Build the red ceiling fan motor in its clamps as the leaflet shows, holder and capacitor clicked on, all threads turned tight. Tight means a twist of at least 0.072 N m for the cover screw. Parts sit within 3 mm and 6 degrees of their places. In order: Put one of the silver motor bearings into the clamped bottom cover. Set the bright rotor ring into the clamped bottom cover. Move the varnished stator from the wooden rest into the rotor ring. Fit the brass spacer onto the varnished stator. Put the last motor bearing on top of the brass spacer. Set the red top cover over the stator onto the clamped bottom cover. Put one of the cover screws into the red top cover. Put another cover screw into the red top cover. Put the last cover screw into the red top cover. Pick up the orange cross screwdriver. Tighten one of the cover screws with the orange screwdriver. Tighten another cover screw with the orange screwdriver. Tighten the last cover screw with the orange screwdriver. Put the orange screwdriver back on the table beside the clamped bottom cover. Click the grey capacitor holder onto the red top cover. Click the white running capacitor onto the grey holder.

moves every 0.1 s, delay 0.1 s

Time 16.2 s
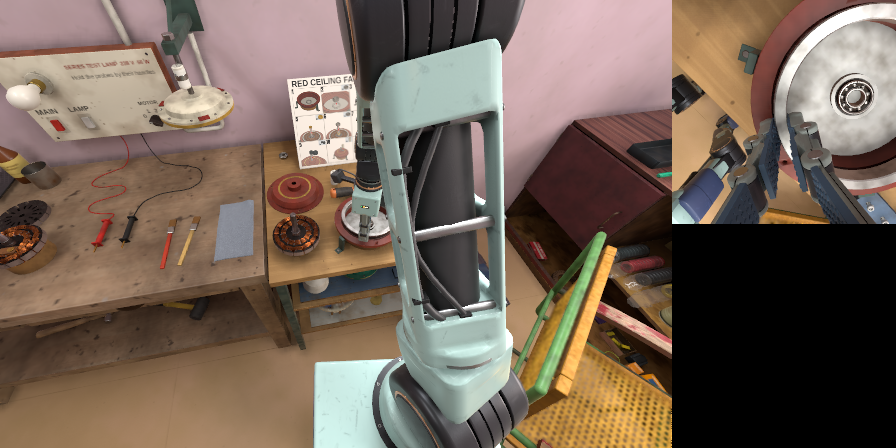C552 R518646360502600500525499597011e511511300

hold
hold
R501500501500500500513
hold
R500500501
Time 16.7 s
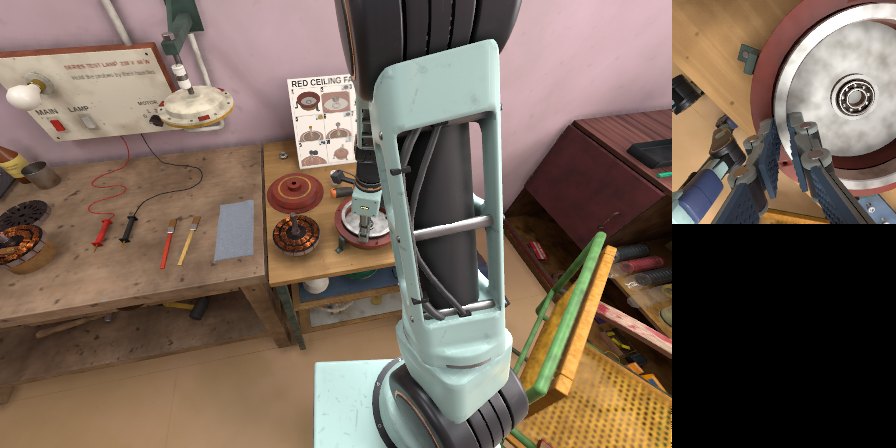C552 R518646360502600500525499597012e511511301

hold
hold
hold
R500493500
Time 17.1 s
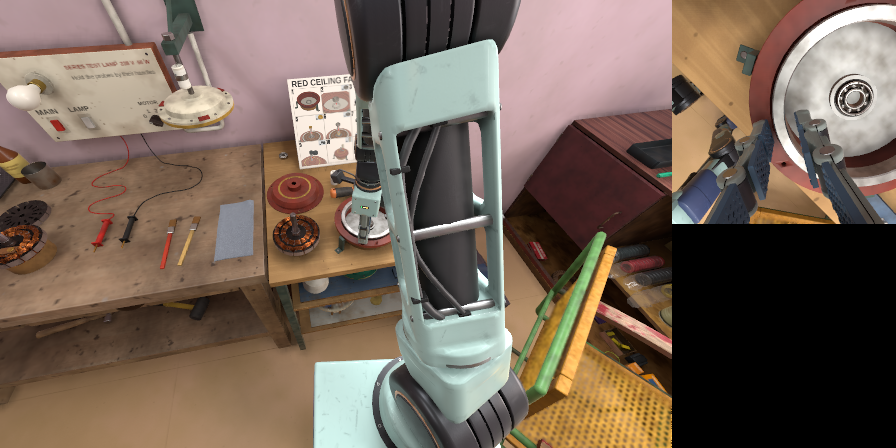C552 R518646360502600501525499597024e511511301

R499484500501500501500
R491474500506504505500
R480468499511509511516
R466466499513513517500
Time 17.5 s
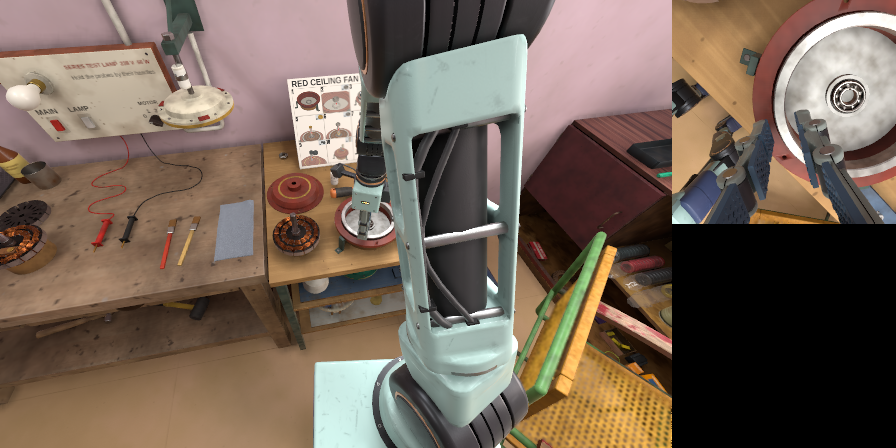C552 R517640360499600504527496596024e513508295

R455469500514514520500
R450475501513513521500
R449479500511512522500
R457486501508510520500
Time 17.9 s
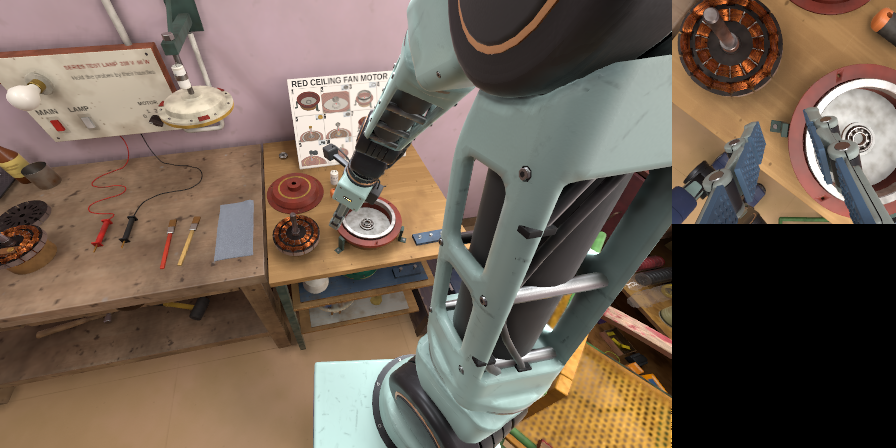C552 R499627360475593527548488587040e523500278

R464492502506507517500
R467495502505506515500
R471500502504506514500
R475507504504505514500
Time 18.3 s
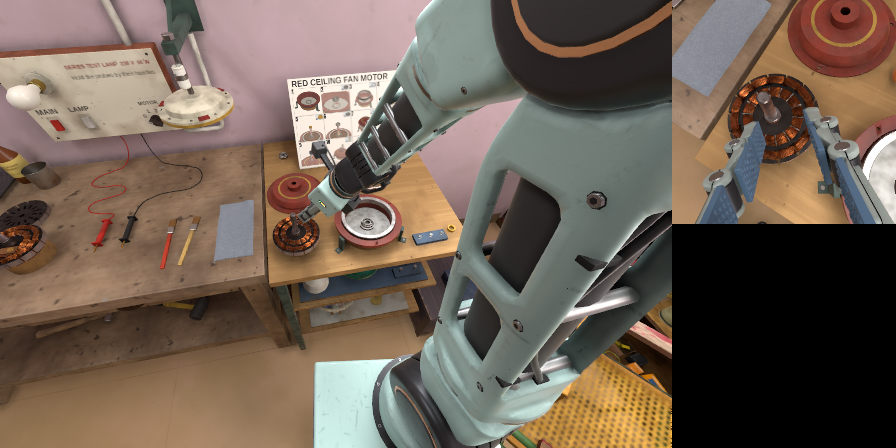C552 R482622360457581540561493579040e525500275

R484509506503504511500
R494505505502502505500
hold
hold
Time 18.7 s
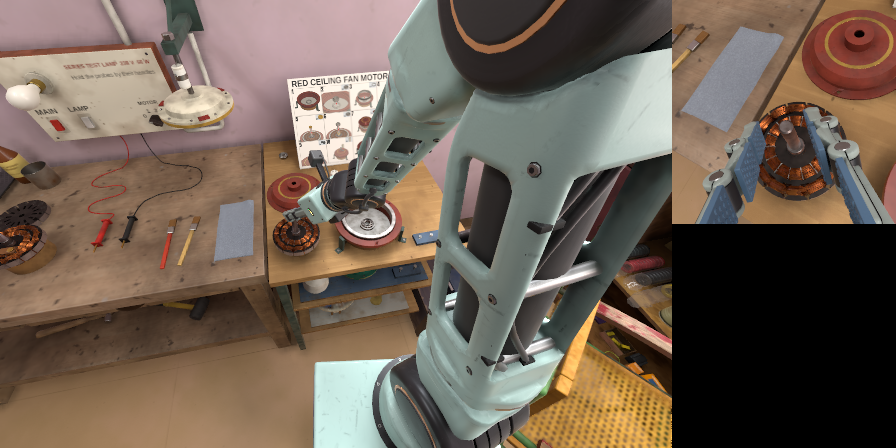C552 R475625362449573546566500575040e522501281

hold
R499509501
R497518503500499501500
R495522505
